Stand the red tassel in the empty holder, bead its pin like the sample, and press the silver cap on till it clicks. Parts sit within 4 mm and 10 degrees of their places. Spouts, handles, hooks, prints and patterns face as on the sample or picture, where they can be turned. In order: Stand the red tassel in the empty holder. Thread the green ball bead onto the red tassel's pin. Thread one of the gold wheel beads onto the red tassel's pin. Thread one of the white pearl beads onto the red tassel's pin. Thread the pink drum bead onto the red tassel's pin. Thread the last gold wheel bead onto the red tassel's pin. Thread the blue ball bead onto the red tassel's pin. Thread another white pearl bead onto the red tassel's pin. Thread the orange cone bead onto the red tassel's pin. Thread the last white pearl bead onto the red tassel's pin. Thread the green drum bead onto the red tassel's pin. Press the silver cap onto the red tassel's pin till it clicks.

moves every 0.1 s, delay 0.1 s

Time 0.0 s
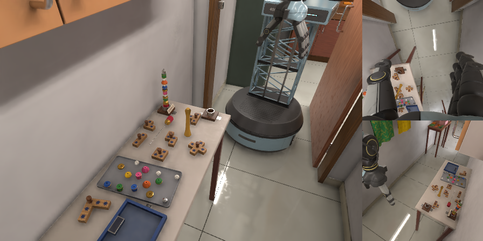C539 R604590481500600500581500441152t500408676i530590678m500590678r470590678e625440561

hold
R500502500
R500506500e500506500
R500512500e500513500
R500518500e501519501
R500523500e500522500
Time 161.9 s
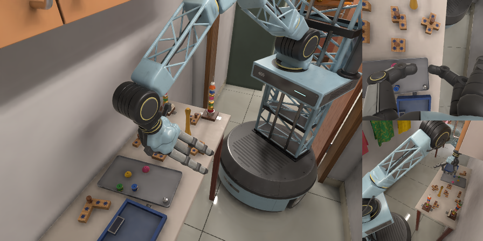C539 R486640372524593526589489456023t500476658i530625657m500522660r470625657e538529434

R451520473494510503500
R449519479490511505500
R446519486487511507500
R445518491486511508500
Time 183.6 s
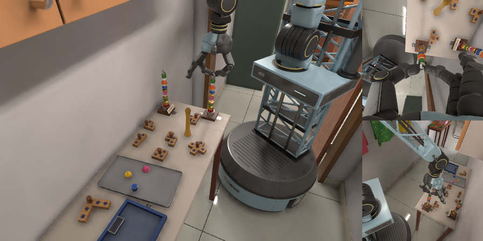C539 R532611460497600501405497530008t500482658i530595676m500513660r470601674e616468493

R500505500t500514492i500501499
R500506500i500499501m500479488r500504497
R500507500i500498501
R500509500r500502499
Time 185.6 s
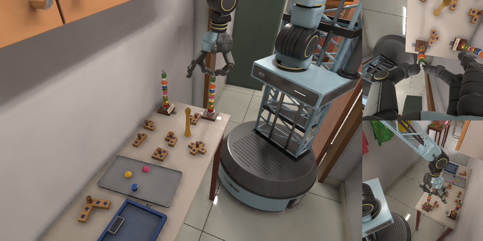C539 R531610460497600501405497530008t500482658i530594676m500513661r470606671e616467493

R500504500
R500503500t500504498m500493497r500501499
Rt500501499m500498499
Rt500499500m500501500r500501500
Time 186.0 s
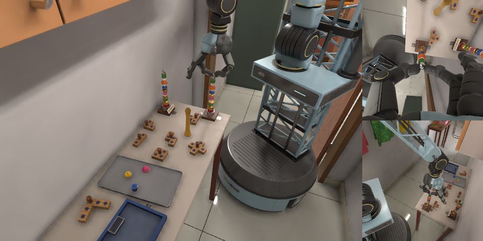C539 R531612460497600501405497530008t500482658i530594676m500513661r470604673e616468492

hold
R500500500t500499500m500502500
Rt500497500i500510495m500504500r500507495
Rt500494500i500520489m500507500r500513491
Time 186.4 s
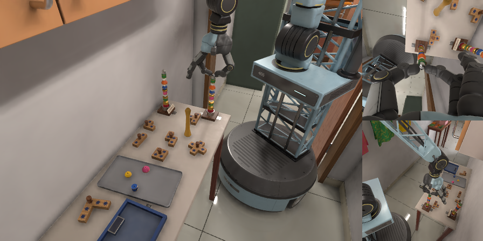C539 R531612460497600501405497530010t500482658i530594676m500515661r470606671e616468492

Rt500496500r500513490
Ri500518488r500511491
Ri500513491r500505496
Ri500509493m500500499
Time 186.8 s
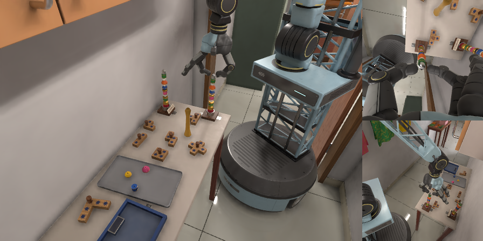C539 R531612460497600501405497530020t500477658i530620661m500521661r470618663e616468492

Ri500504496r500505496
Ri500502498r500504496
hold
Rr500503497
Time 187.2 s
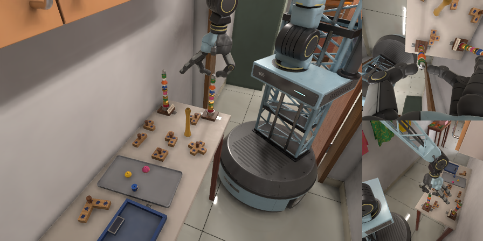C539 R531612460497600501405497530020t500477658i530624657m500520660r470622660e616468492

Rr500503497
R501495500t500497500m500504500
R501486499t500493500m500507500
R504475495t500490500m500510500r500503497
R508466488t500490500m500509500
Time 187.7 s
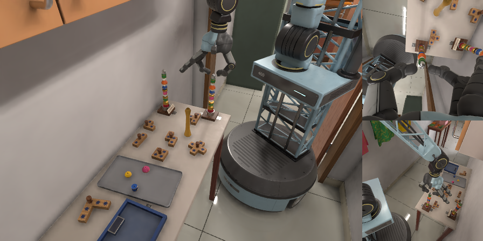C539 R532609460497600501405497530026t500475658i530625657m500524660r470620661e617467494

R514463477
R520466466r500503497
R524473460
R523476460m500501500r500503497
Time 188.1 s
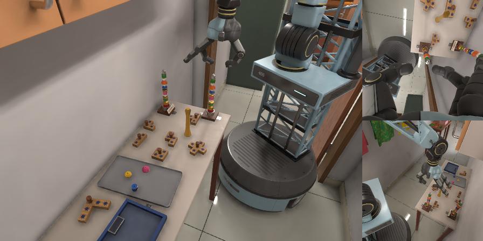C539 R538594450496600501405496530044t500465658i530625657m500532660r470619662e628467501

R519481468r500503497
R513487478r500503497
R507493488
R503497495r500505496
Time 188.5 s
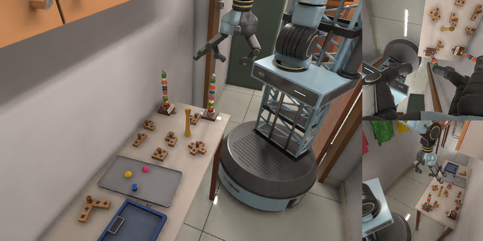C539 R545588439496600501405496530045t500464658i530625657m500533660r470616664e630467502

hold
Rr500506495
Rr500505496
Rr500505496
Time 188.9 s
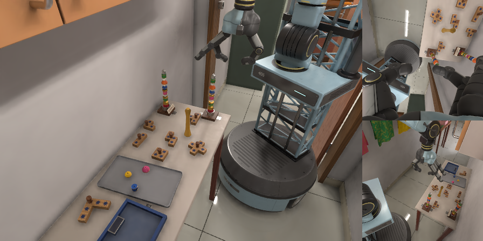C539 R546587437497600501405497530045t500464658i530625657m500533660r470620661e630467502

hold
hold
Rr500502498
hold
